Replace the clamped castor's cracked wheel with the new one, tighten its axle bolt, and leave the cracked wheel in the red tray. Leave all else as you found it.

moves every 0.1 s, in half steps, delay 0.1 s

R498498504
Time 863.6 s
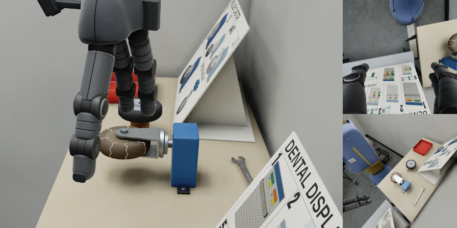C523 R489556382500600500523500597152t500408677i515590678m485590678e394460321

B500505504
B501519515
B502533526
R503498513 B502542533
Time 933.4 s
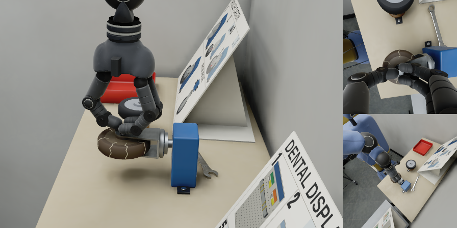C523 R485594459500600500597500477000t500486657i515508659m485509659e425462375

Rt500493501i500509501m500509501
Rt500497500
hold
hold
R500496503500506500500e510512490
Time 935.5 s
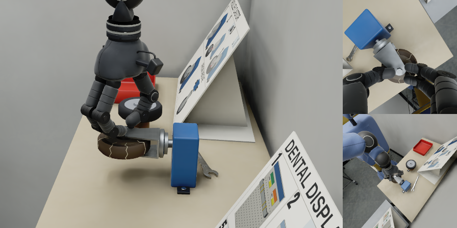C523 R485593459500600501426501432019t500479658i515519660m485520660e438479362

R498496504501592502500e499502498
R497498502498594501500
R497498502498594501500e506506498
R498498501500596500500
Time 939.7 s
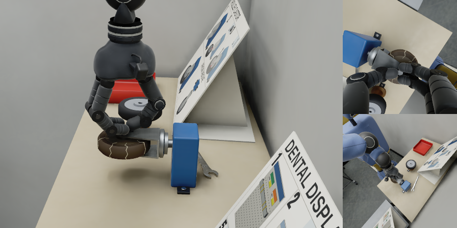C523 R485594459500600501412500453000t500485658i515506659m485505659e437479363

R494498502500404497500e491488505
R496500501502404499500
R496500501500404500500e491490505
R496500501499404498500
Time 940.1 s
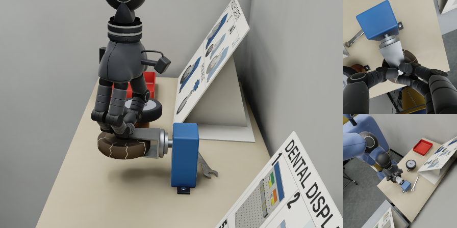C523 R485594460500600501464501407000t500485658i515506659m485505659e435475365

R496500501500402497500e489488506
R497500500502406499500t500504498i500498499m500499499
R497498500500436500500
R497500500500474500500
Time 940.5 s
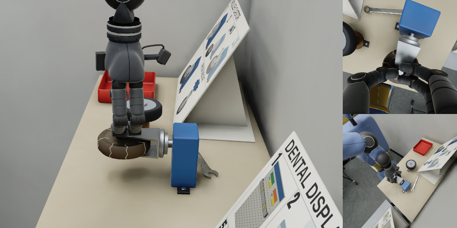C523 R485594459500600501534501406000t500486658i515507659m485505659e433472367

hold
hold
Rt500503499i500499500m500499500
Rt500501500i500501501m500502501
Rt500497500i500507501m500509501
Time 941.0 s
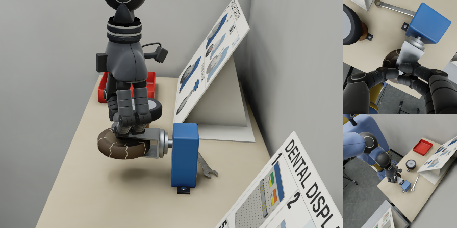C523 R485594459500600501545501411000t500486658i515507659m485505658e433472367

Rt500493501i500512501m500514502
Rt500493501i500512501m500513501
Rt500494501
Rt500498500
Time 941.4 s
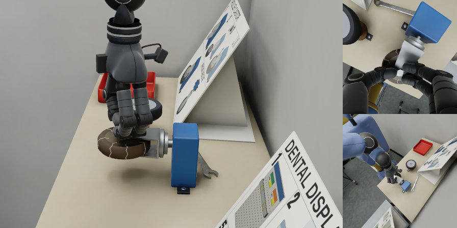C523 R485594459500600501544501410013t500481659i515516660m485516660e433472367

R498496504
hold
R498494501499506498500
R498488501499514498500
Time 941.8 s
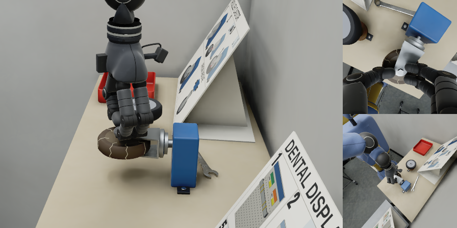C523 R485594459500600501544501410019t500479659i515520660m485520660e433472367

R498482501500536500500e496498498
R498478501498560501500e498500497
R498480501498560501500e502504496
R500486503500550500500e504506495
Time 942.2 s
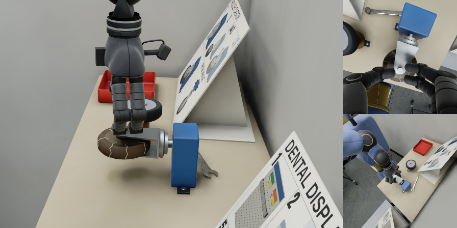C523 R485591459500600500519500402019t500479659i515520660m485520660e432471367

R500492503500528500500
R497496502500510500500
hold
hold
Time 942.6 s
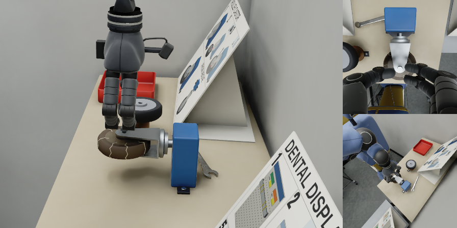C523 R485589459500600500495500400019t500479659i515520660m485520660e432472366

hold
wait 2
R497502502496488501500
R494508502492478499500
R491514502489474499500
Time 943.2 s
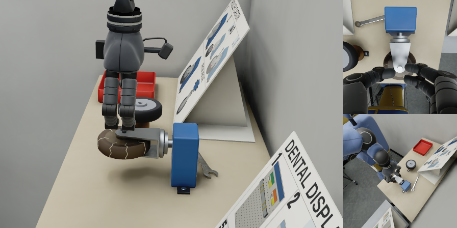C523 R485590459500600499499499400019t500479659i515520660m485520660e432471367

R490516500490474497500
R493516500494484499500
R496510501497494500500
R498504501
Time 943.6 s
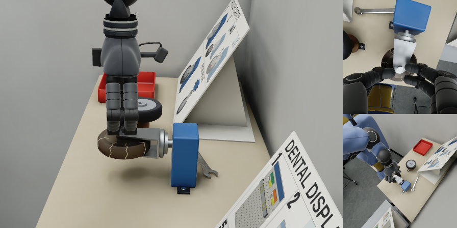C523 R483593459501600493515493401019t500479659i515520660m485520660e434470372

hold
hold
Rt500506500i500495500m500495500
hold
Ri500495500m500495500
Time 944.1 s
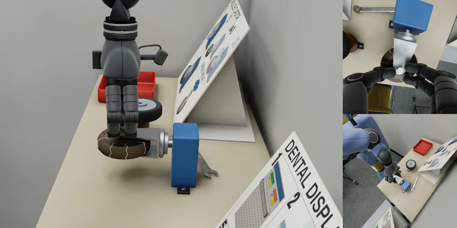C523 R483594459501600493516493402014t500481659i515518660m485518660e434470373

Rt500503500i500495500m500495500
Rt500503500i500495500m500495500
Rt500498500i500499500m500495500
Ri500501499m500495500
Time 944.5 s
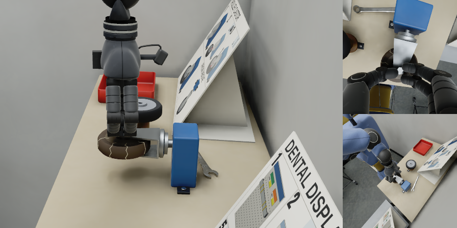C523 R483594459501600493516493402005t500485659i515513661m485512660e434470373

Rt500500499i500498499m500500499
Rt500503499i500497499m500500499
Rt500505498i500495498m500499498
Rm500498499
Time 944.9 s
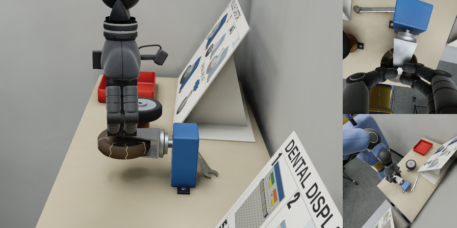C523 R483594459501600493516493402004t500485658i515513660m485510659e434470373

hold
R498498501500494500500i500495498
R498498501500482500500t500503499
R497498500500472500500e493496498
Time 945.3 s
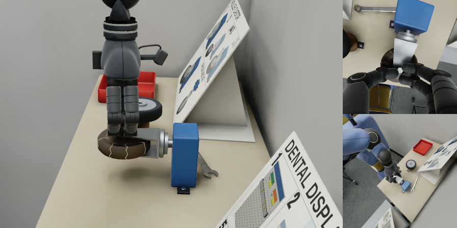C523 R484594459501600493519493402002t500486658i515513660m485508658e434470373

R497498500500466500500
R498498501500464500500
R500498500500464500500
R500498500500462500500
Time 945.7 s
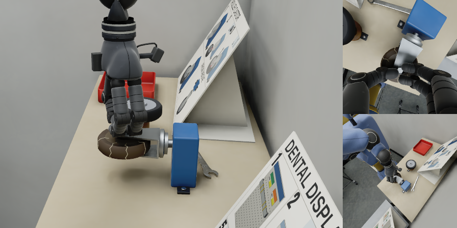C523 R484594459503600493543493410002t500486658i515512660m485508658e433468373

R500498500500464500500
R500498500500464500500e509522478
R500498500502466499500e513528475
R500498500500474500500
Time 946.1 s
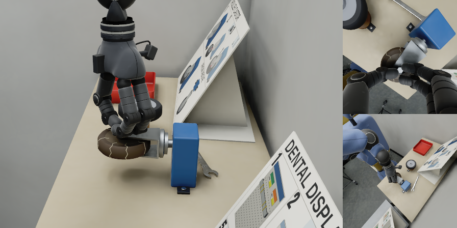C523 R484594458505600495566493425002t500486658i515512660m485508658e433470370

R498494501
R498490504
R497484502
R498480501
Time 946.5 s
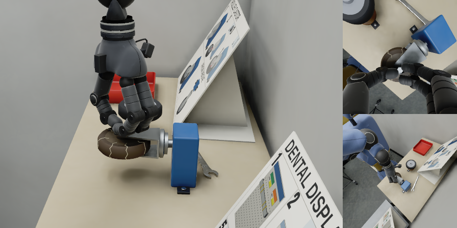C523 R484593458505600495572493431002t500486658i515512660m485508658e433471369

R498476501
R498474501
R497472502
R497470502
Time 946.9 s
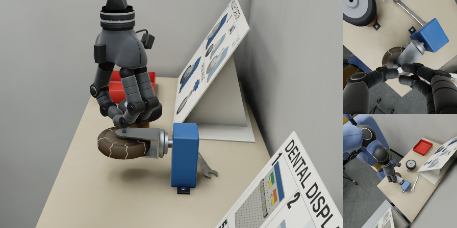C523 R484588458505600495572493431002t500486658i515512660m485508658e431469369

R498468501
R498468501
R500470503
R500472503
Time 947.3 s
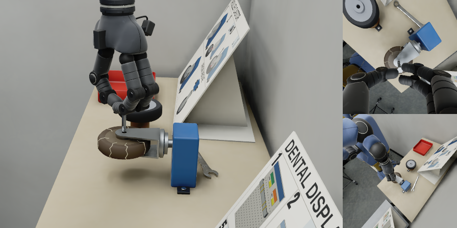C523 R484582458505600495572493431002t500486658i515512660m485508658e428467368

R497476502
R497484502
hold
hold
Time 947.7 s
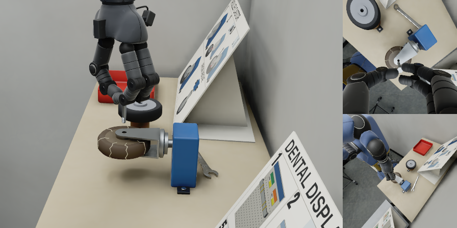C523 R484578458505600495572493431002t500486658i515512660m485508658e426466369

hold
R495496514500500497500
R492492532
R485492559503500498500e510492530
R479494581505500496500
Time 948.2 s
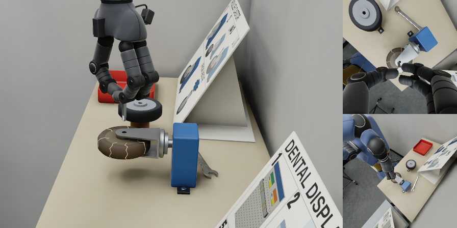C523 R483578461506600495572492431002t500486658i515512660m485508658e426465370

R476496597504500495500
R475496605506500495500
R474496608506500495500e526492560
R473498606506500495500e523490566
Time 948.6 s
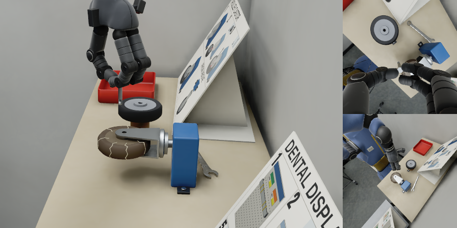C523 R479577481509600498572492431002t500486658i515512660m485508658e431463382

R473498609506498495500e524494567
R474498608506498495500e524498567
R476496607506500495500e521498570
R474498608506500495500e519500571
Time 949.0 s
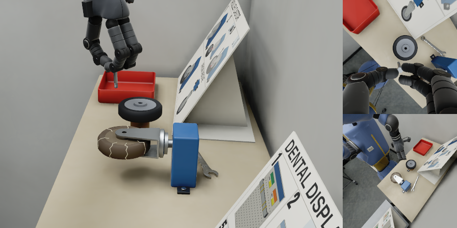C523 R474577504513599501572492431002t500486658i515512660m485508658e435460399

R474498608508500494500e517500575
R473498606506500495500e516500576
R473498606506500495500e514502577
R476504604506500495500e513506579
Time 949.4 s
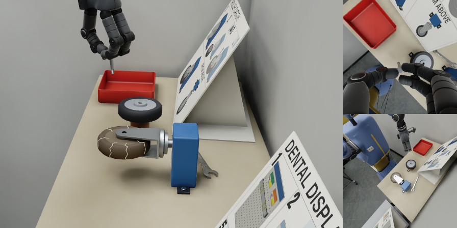C523 R469577527516599505571492430002t500486658i515512660m485508658e438459418

R479520597506500495500e515512579
R480538589e521520580
R482556575e527528575
R484564561e530532565
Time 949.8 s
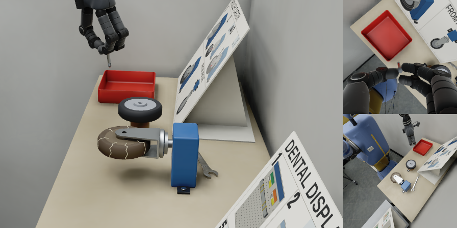C523 R465582548519598508571492430002t500486658i515512660m485508658e441461437

R490552543e525528546
R492534529e518520529
R495516514
R495504504502498499500
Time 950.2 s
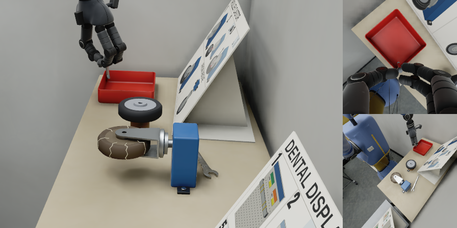C523 R463593558519598508571492430002t500486658i515512660m485508658e445466449

hold
hold
hold
hold
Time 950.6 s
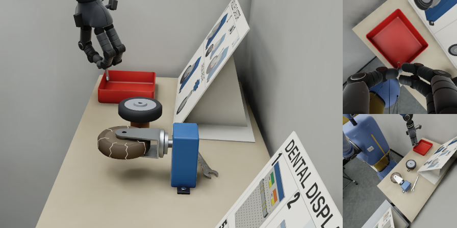C523 R462594558519598509571492431002t500486658i515512660m485508658e445466449

hold
R500500500
hold
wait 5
R495508496
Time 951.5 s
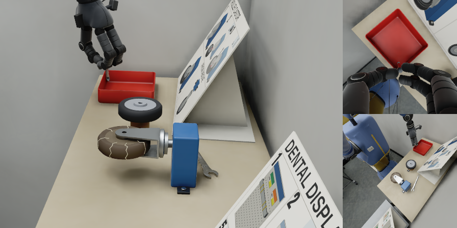C523 R463594558519598509571492431002t500486658i515512660m485508658e446467449

R491522492500502500500
R489534489499502498500
R486542485499502498500
R487540487
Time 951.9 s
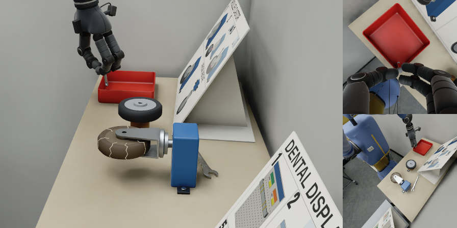C523 R461598557520598508571492430002t500486658i515512660m485508658e447468449

R489532489
R492522493
R493512498
hold
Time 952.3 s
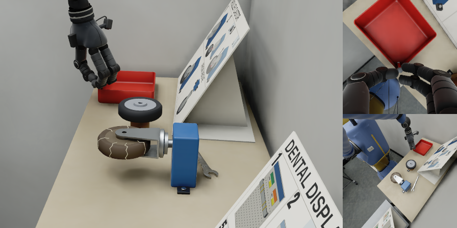C523 R460606554520598508570491429002t500486658i515512660m485508658e450471450

hold
R498498501
hold
Ri500496498
Rt500501500i500499499
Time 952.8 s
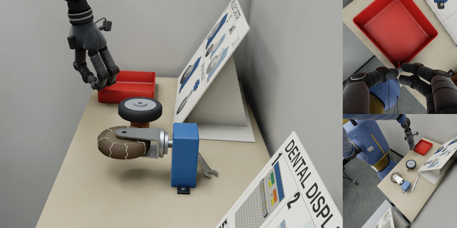C523 R459607554520598508570491430002t500486658i515512660m485508658e451471450

Rt500499500i500501500m500501500
Rt500498500i500502500m500502500
Rt500496500i500503500m500504500
Rt500495500i500504500m500505500
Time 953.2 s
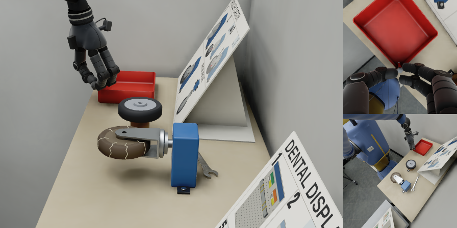C523 R459607554520598508570491430005t500484658i515514661m485509658e451471450

Rt500493500i500507500m500511501
Rt500495500
Rm500507501
hold
